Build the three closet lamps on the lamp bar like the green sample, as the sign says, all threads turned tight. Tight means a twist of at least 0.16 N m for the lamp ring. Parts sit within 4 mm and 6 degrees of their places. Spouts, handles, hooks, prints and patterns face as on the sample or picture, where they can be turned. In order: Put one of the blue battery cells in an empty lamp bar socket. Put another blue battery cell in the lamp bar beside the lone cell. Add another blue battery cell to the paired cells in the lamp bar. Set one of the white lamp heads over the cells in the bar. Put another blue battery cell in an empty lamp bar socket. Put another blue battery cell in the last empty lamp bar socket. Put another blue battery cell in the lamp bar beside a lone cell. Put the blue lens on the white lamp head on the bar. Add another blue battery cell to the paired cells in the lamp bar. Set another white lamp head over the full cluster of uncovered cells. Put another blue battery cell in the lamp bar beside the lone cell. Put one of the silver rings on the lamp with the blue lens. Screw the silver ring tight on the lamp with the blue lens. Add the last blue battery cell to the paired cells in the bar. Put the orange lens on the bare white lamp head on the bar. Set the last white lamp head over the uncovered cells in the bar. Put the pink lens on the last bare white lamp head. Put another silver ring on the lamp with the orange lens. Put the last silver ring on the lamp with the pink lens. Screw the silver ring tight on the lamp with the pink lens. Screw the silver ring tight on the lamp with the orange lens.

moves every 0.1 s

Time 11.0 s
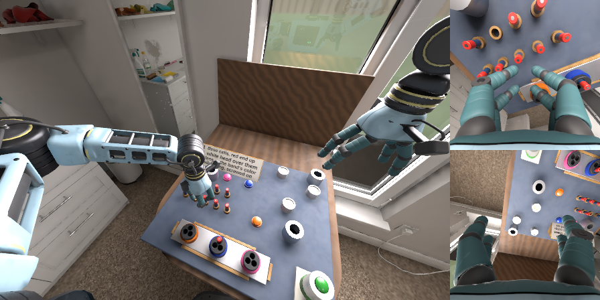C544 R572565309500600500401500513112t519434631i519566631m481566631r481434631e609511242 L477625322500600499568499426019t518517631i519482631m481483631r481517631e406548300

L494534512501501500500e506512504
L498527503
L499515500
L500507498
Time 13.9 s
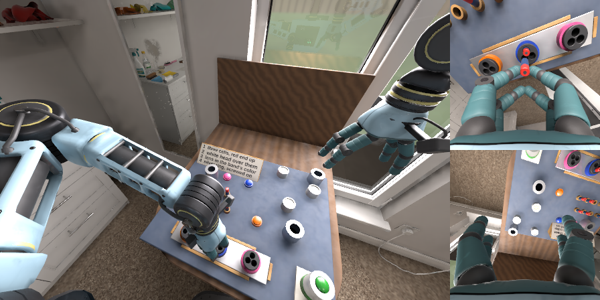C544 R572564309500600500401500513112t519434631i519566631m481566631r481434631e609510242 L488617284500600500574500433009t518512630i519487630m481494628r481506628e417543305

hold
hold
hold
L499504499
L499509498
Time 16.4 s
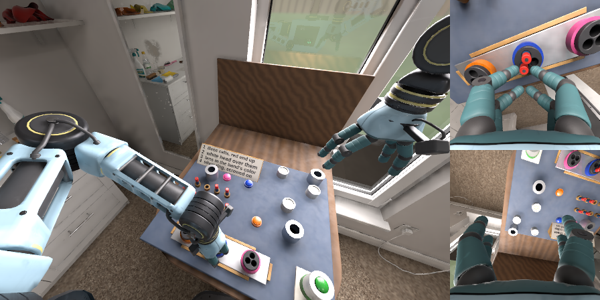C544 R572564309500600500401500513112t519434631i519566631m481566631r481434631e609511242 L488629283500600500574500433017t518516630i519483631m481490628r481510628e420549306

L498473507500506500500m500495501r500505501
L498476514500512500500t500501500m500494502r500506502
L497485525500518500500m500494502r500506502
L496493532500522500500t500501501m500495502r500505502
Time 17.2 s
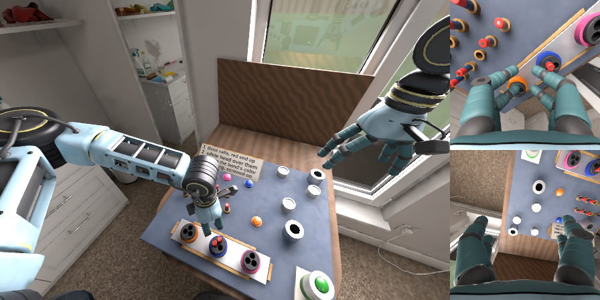C544 R572564309500600500401500513112t519434631i519566631m481566631r481434631e609511242 L486622302500600499540500408019t518518631i519482631m481483631r481517631e413546303

L497504538501526500500r500501500
L497504538501525500500e502502501
L498506538501525500500e504501502
L498509536501524499500
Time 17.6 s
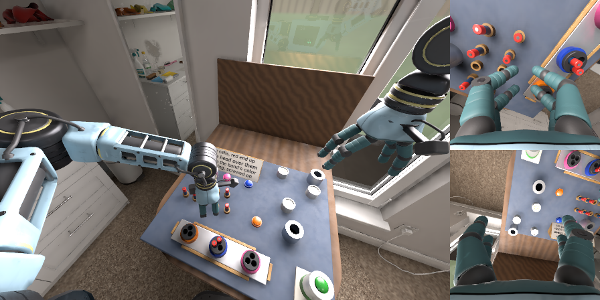C544 R572565309500600500401500513112t519434631i519566631m481566631r481434631e609511242 L486624315500600500512500401020t518518631i519482631m481483631r481518631e413547304

L499516531500520499500
L499522523500515500500m500499500
L499524514
L499522506501504500500
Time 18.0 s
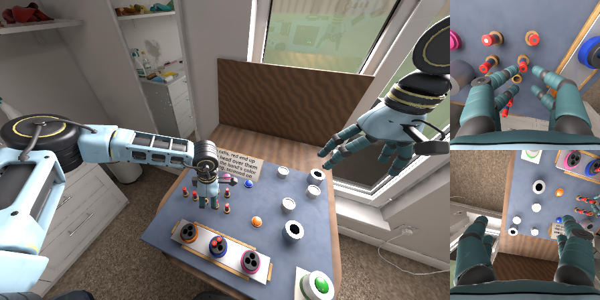C544 R572565309500600500401500513112t519434631i519566631m481566631r481434631e609511242 L485631322500600499496499400020t518518631i519482631m481482631r481518631e416550305

L499514501
L499507499
hold
hold
hold
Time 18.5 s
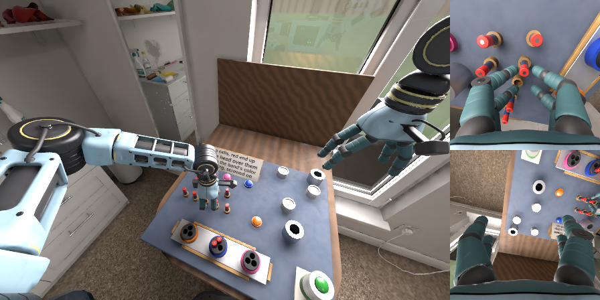C544 R572565309500600500401500513112t519434631i519566631m481566631r481434631e609511242 L485634322500600500495500400020t518518631i519482631m481482631r481518631e416552305

R501499499
R506498499501502500500
R516497500502505501500
R530495500504509501500e508507484
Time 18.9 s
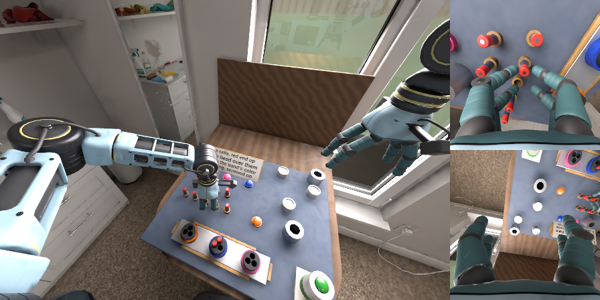C544 R575564309499600501401499516112t519434631i519566631m481566631r481434631e610511241 L485634322500600500495500400020t518518631i519482631m481482631r481518631e416551305

R544494499506513502500e512510476
R557495496507517503500e515514469
R566499493507520505500e518521466
R572506489507521507500e520529464
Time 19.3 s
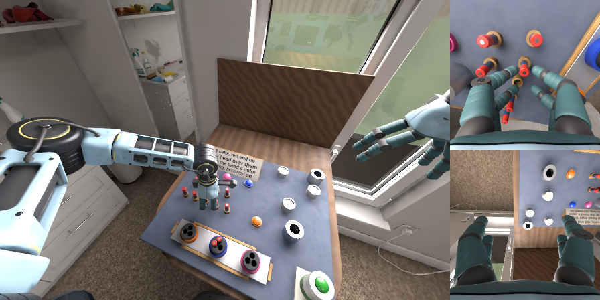C544 R593563308496599509406493534112t519434631i519566631m481566631r481434631e615516231 L485634322500600500495500400020t518518631i519482631m481482631r481518631e416551305

R572516487506521510500e521538465
R567529486505520512500e522548470
R557542488504517514500e520554477
R541554494502513514500e518561489
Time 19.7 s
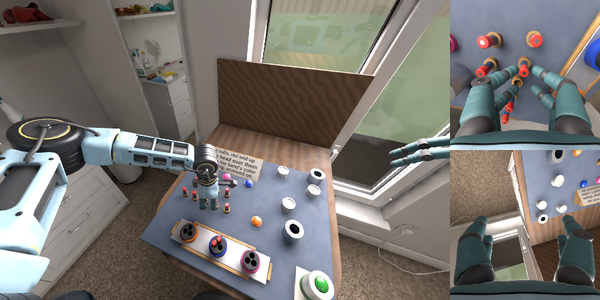C544 R615572305483597518418476553112t519434631i519566631m481566631r481434631e622531221 L485634323500600500495500400020t518518631i519482631m481482631r481518631e416551305

R522563503500507514500e515564503
R501568513498501513500e511562518
R481568524496495510500
R465563532495490506500e500560546
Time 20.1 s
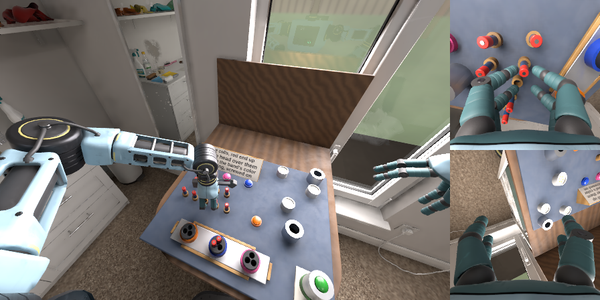C544 R616594310469594515423466554112t519434631i519566631m481566631r481434631e626551224 L485633323500600500495500400020t518518631i519482631m481482631r481518631e415551305

R454553538496485502500e496538553
R447541541497482497500e491520558
R447530541497480491500e487508561
R451520538498480487500e484499560
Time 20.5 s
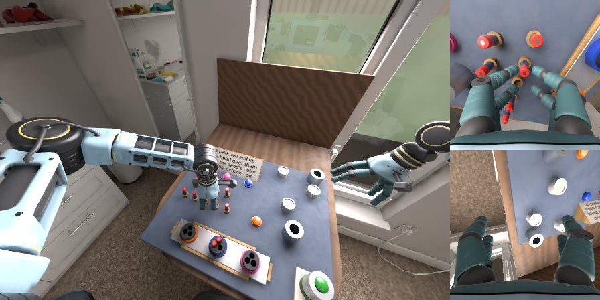C544 R599609323470595504413471539112t519434631i519566631m481566631r481434631e624563241 L485634322500600500495500400020t518518631i519482631m481482631r481518631e416551305

R458511534499480484500e482490556
R467504530500482483500e482484547
R476499525501485482500e482482541
R483496520501488484500e484482532
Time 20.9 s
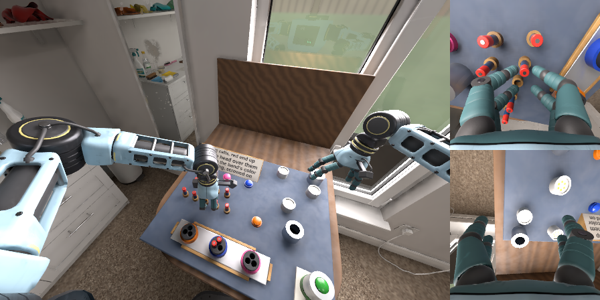C544 R589611332488599499403488521112t519434631i519566631m481566631r481434631e618559258 L485634322500600500495500400020t518518631i519482631m481482631r481518631e416551305

R489494516502491486500e487483524
R494494511502494490500
R497496506501496493500
hold
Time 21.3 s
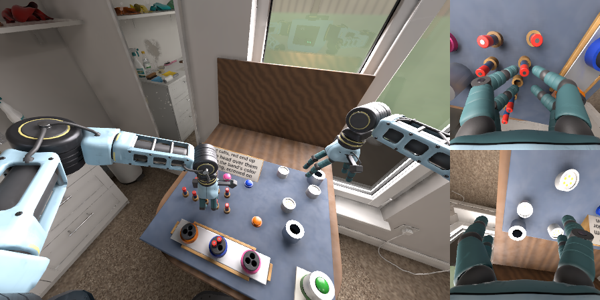C544 R588609336500600500401500514112t519434631i519566631m481566631r481434631e615554264 L485634322500600500495500400020t518518631i519482631m481482631r481518631e416551305

hold
hold
R499499499
hold
hold
R498498498
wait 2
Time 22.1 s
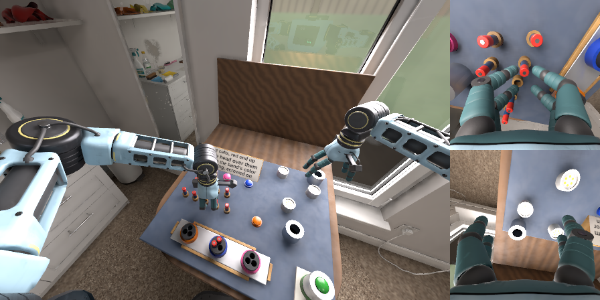C544 R588609336500600500401500513112t519434631i519566631m481566631r481434631e615554265 L485634322500600500495500400020t518518631i519482631m481482631r481518631e416551305

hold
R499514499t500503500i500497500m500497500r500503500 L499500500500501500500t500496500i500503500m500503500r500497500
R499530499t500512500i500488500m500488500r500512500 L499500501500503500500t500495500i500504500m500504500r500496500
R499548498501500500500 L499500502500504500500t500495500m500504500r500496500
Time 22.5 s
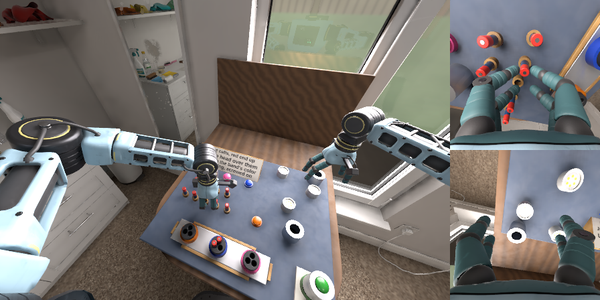C544 R587614336500600500401500513102t519441632i519559632m481559632r481440632e615555265 L485634323500600500493500400014t518515631i519485631m481484631r481516631e416551305

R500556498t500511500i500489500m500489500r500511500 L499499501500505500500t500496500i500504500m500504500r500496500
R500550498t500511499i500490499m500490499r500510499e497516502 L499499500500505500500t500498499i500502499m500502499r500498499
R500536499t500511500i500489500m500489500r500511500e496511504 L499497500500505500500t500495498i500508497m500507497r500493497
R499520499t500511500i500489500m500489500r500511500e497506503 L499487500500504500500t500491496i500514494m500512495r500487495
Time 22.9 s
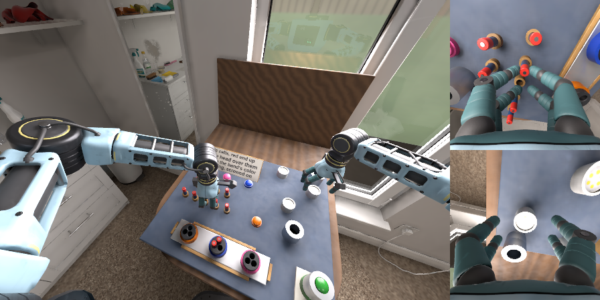C544 R587630336500600500401500513076t519455631i519547631m481547631r481453631e614561265 L485633323500600500488500401010t518513631i519486631m481489629r481511629e416551305

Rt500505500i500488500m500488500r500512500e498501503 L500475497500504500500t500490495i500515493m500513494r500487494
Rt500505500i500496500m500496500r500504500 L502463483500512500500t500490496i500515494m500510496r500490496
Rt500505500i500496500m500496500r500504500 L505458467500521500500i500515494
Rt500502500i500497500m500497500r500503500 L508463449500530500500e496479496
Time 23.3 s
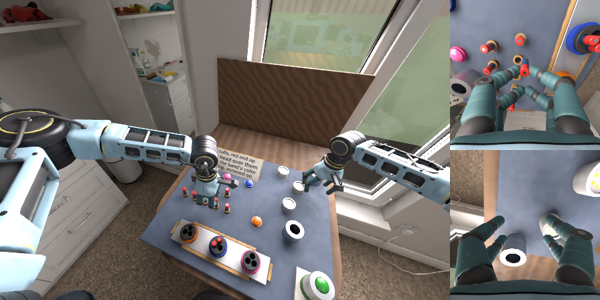C544 R587632336500600500401500513062t519462631i519540631m481540631r481460631e614561265 L486622317500600500473500404009t518512630i519487630m481494628r481506628e414547304

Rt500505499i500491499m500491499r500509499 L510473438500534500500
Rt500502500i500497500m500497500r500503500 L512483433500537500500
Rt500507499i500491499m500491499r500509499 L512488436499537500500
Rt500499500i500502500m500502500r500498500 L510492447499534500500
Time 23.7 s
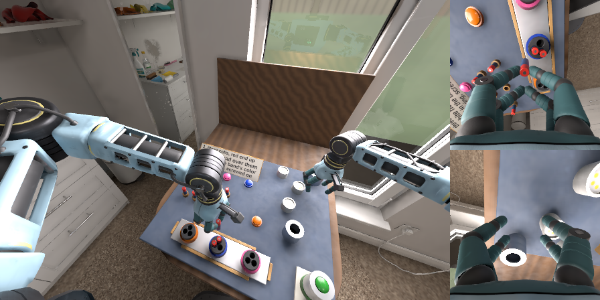C544 R587631336500600500401500513050t519466631i519533631m481533631r481467631e614561266 L490615297500600501437501423009t518512630i519487630m481494628r481506628e416542304

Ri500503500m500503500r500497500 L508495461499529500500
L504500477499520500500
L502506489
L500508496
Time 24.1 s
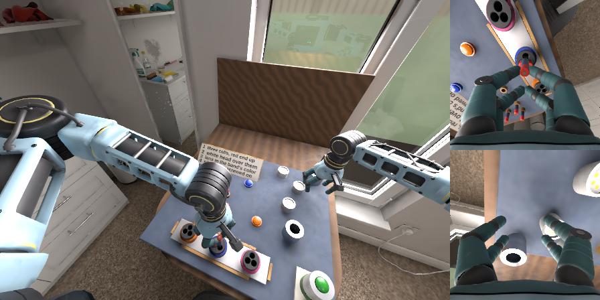C544 R587631336500600501401500513057t519463631i519537631m481537631r481463631e614561266 L492616289500600500421500438009t518512630i519487630m481494628r481506628e420541305

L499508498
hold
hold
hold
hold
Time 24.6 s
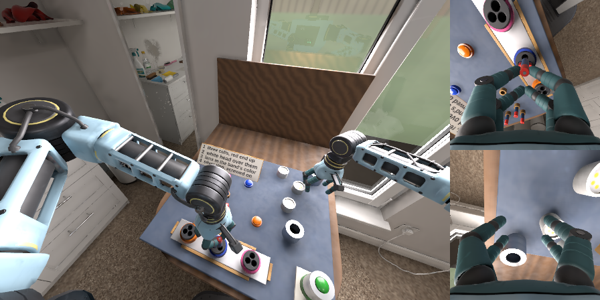C544 R587631336500600501401500513057t519463631i519537631m481537631r481463631e614561266 L492617289500600500421500438009t518512630i519487630m481494628r481506628e420542306

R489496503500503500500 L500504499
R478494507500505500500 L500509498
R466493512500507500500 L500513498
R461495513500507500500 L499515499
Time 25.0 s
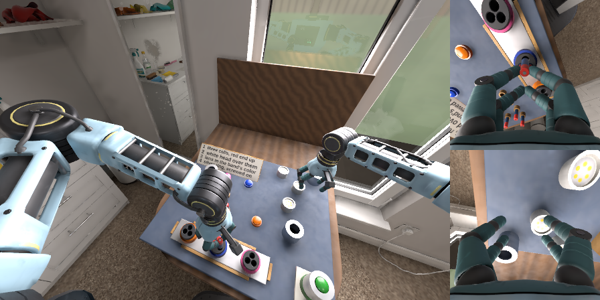C544 R580630339500600500402500519057t519463631i519537631m481537631r481463631e611561269 L492620289500600500421500438009t518512630i519487630m481494628r481506628e421544306

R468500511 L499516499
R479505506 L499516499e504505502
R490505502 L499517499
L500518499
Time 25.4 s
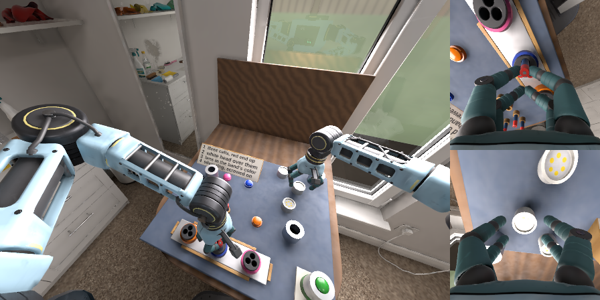C544 R574631341500600500402500522057t519463631i519537631m481537631r481463631e607562273 L492626289500600500421500438009t518512630i519487630m481494628r481506628e422546306

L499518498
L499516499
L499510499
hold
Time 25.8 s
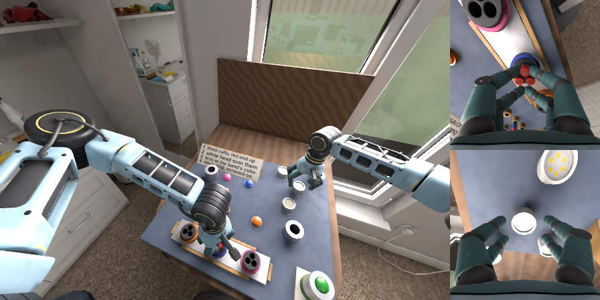C544 R574631341500600500402500522057t519463631i519537631m481537631r481463631e607562273 L492631289500600500421500438009t518512630i519487630m481494628r481506628e423549307

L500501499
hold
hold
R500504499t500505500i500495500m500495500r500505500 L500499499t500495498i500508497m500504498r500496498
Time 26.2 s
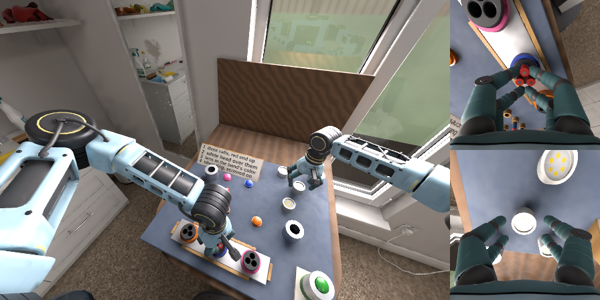C544 R574631341500600500402500522057t519463631i519537631m481537631r481463631e607562273 L492632289500600500421500438009t518512630i519487630m481494628r481506628e423549307

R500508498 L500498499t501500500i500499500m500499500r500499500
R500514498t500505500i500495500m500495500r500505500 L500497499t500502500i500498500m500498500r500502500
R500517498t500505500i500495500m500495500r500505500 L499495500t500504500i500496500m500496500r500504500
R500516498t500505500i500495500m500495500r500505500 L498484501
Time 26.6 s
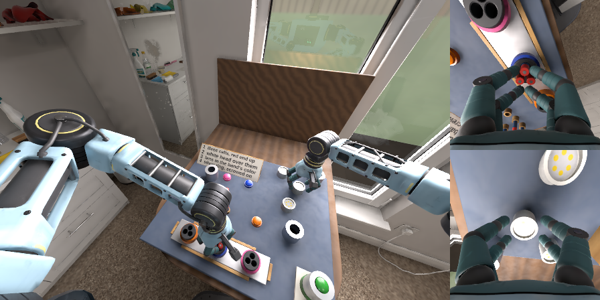C544 R574636341500600500402500522045t519470631i519531631m481531631r481469631e606564273 L492630289500600500421500438015t519515630i519484631m481491628r481508628e423549307

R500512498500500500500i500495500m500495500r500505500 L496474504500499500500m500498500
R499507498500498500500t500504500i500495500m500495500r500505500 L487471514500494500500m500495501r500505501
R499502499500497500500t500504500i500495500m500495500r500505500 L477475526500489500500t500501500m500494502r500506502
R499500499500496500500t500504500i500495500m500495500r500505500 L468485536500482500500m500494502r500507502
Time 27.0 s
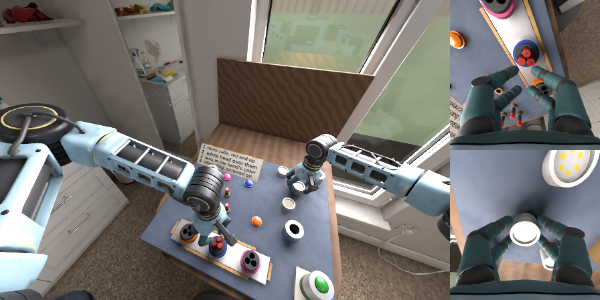C544 R574639341500600500402500520035t519475631i519526631m481526631r481474631e606565274 L488622295500600500426500433018t518517630i519482631m481486629r481513629e417545305

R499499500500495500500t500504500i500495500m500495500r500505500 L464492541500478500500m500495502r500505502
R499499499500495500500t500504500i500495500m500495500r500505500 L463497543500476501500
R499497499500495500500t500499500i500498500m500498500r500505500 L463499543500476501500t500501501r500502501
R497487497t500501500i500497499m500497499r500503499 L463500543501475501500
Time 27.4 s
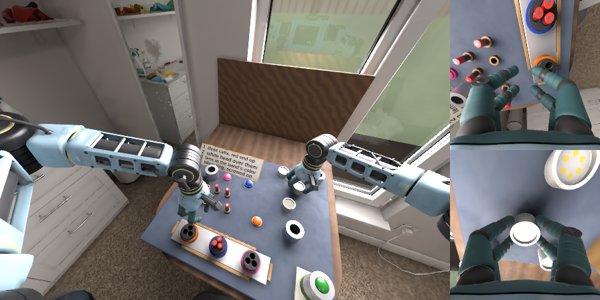C544 R574638341500600500401500514031t519476631i519523631m481523631r481478632e606565274 L476621309500600499447500415019t518518631i519482631m481483631r481517631e404545298

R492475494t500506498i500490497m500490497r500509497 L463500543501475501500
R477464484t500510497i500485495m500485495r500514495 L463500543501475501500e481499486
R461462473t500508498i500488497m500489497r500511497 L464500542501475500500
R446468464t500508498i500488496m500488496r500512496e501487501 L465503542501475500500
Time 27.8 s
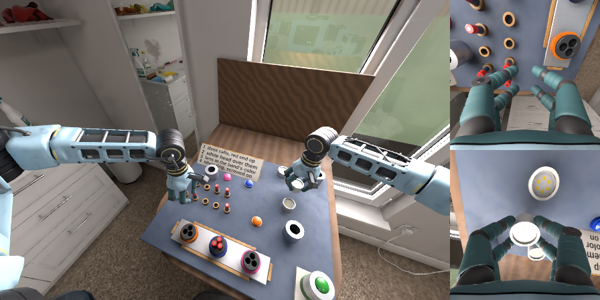C544 R566628336500600500401500514027t519478630i519521631m481521631r481479631e608562272 L464621323500600500473500404019t518518631i519482631m481483631r481518631e397545293

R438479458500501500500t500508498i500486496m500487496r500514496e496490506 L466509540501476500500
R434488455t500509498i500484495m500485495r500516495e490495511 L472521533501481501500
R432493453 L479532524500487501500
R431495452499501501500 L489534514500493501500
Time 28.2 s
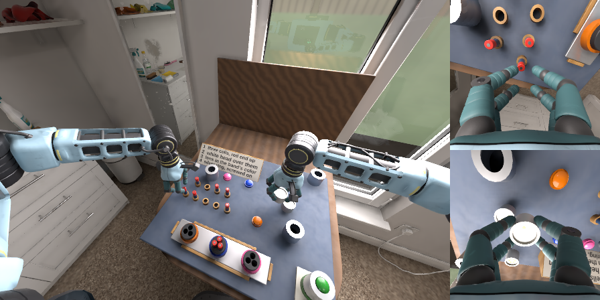C544 R544623322500600501401500514026t519479630i519521631m481521631r481479631e606559275 L455628334500600499494499400019t518518631i519482631m481482631r481518631e396548292

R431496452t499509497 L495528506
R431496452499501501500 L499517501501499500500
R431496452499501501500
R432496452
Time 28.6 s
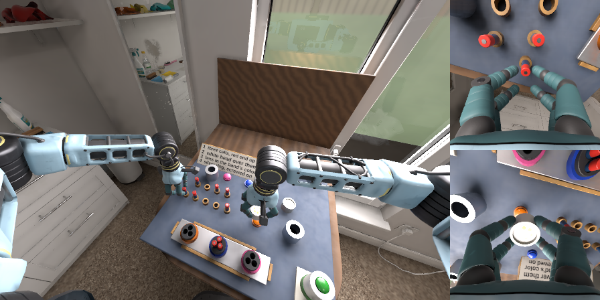C544 R522622306500600501401500516026t519479630i519521631m481521631r481479631e596561283 L454634335500600500496500400019t518518631i519482631m481482631r481518631e397551293

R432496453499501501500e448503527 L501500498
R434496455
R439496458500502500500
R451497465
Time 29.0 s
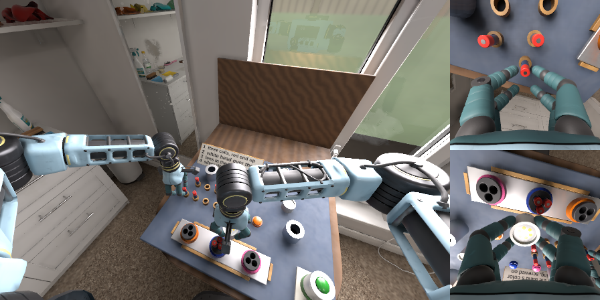C544 R501621292501600501401501517026t519479630i519521631m481521631r481479631e579562291 L454634335500600500496500400019t518518631i519482631m481482631r481518631e397551293

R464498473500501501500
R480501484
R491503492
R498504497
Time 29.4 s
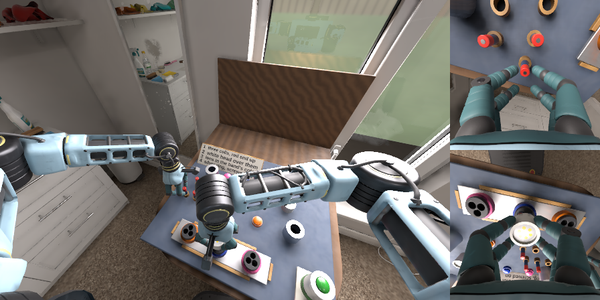C544 R494621287500600500402500518026t519479630i519521631m481521631r481479631e570563293 L455634335500600500496500400019t518518631i519482631m481482631r481518631e397551293

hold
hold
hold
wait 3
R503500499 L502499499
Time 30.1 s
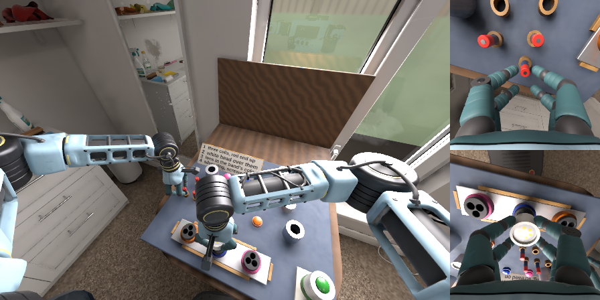C544 R494622287500600500402500518026t519479630i519521631m481521631r481479631e570563293 L455634335500600500496500400019t518518631i519482631m481482631r481518631e397551293

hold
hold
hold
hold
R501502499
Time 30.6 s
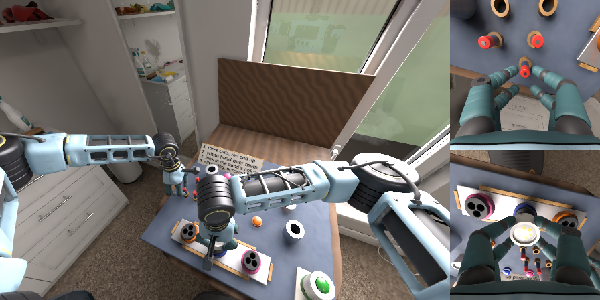C544 R494622287500600500402500518026t519479630i519521631m481521631r481479631e570563293 L455634335500600500496500400019t518518631i519482631m481482631r481518631e397551293

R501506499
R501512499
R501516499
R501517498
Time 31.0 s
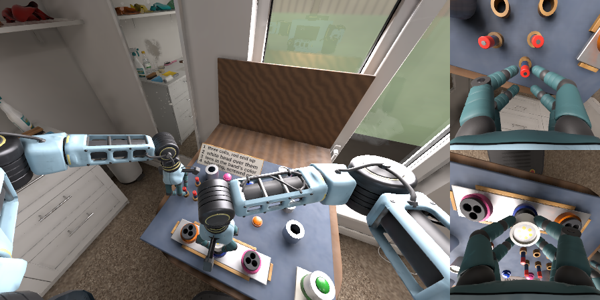C544 R494626287500600500402500518026t519479630i519521631m481521631r481479631e570565293 L455634335500600500496500400019t518518631i519482631m481482631r481518631e397551293

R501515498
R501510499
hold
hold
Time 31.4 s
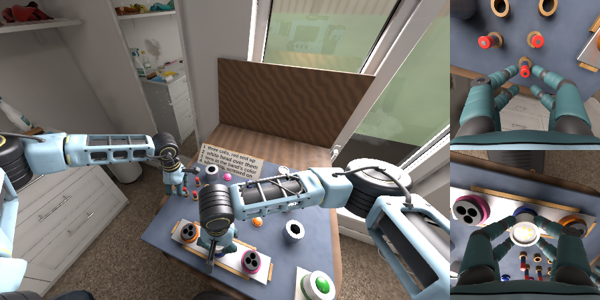C544 R494629287500600500402500518026t519479630i519521631m481521631r481479631e570567292 L455634335500600500496500400019t518518631i519482631m481482631r481518631e397551293

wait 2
R501499499t500504499i500492498m500492498r500508498
Rt500500501i500501500m500499500r500501500
R500498499t500498500i500502500m500502500r500498500
R500495499t500496500i500504500m500504500r500496500
R501484499t500492500i500508500m500508500r500492500
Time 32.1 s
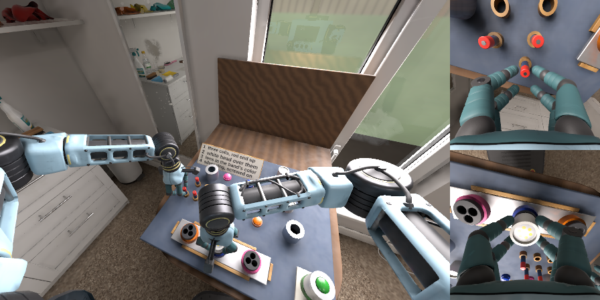C544 R494628287500600500402500518033t519475631i519524631m481524631r481476631e570567292 L455634335500600500496500400019t518518631i519482631m481482631r481518631e397551293

R502474503t500491500i500509500m500509500r500491500
R506475522500499500500t500495500i500506500m500506500r500494500
R510486544i500502500
R514506561500498500500
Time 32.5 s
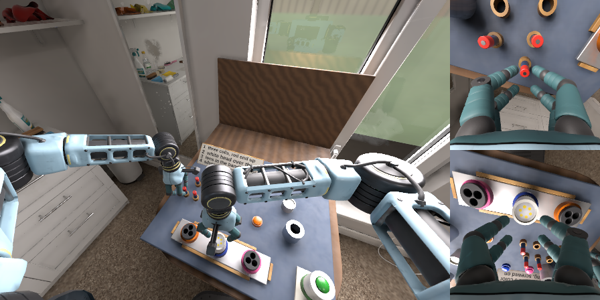C544 R496622296500600500401500517046t519469631i519531631m481531631r481469631e572564293 L455634335500600500496500400019t518518631i519482631m481482631r481518631e397551294

R515521568500498500500e503502499
R515529565500498500500
R514529558501498500500
R511523543501498500500
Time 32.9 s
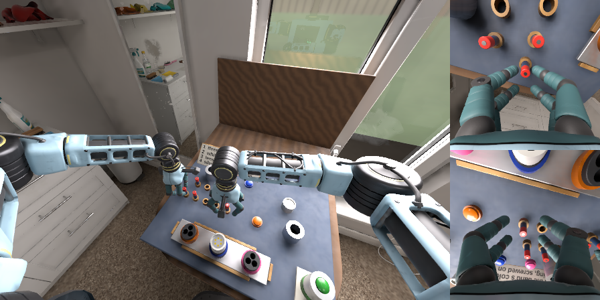C544 R500631317500600499401500514046t519469631i519531631m481531631r481469631e572565292 L455634335500600500496500400019t518518631i519482631m481482631r481518631e397551293

R508516528
R504509515
R502504506
hold
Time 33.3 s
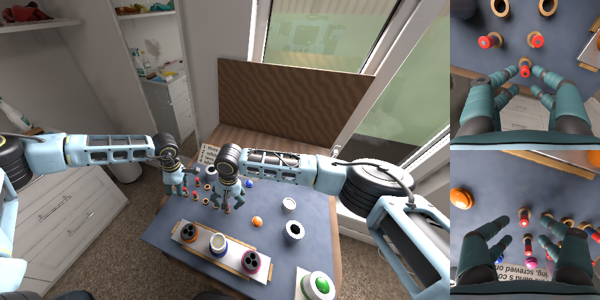C544 R502634323500600499401500513046t519469631i519531631m481531631r481469631e571567292 L455634335500600500496500400019t518518631i519482631m481482631r481518631e397551293

R501500499
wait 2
R501499499500498500500t500511500i500488500m500488500r500512500 L500499499500502500500t500494499i500504500m500504500r500495500
R501499500500497500500 L500499500500503500500
R501499500500495500500t500512500i500488500m500488500r500512500 L500499500500504500500
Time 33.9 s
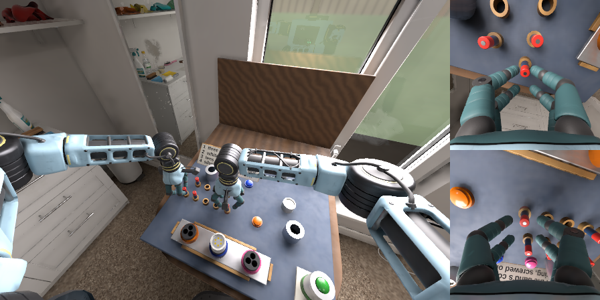C544 R502634323500600500401500512031t519476631i519524631m481524631r481476631e571567292 L455634335500600500494500400013t518514631i519485631m481485631r481515631e397551293

R501499500501495500500t500512500i500488500m500488500r500512500 L500499500501505500500t500497500i500504500m500504500r500497500
R500499499501495500500t499502500i500496499m500496499r500504499 L500499500501505500500i500504499m500503499r500497499
R500499499500495500500t499505498i500490497m500491497r500510497 L500497500500505500500t500494497i500510496m500508496r500491496
R500499499500495500500t500501499i500498499m500498499r500502499 L501486499t500490495i500515493m500513494r500486493
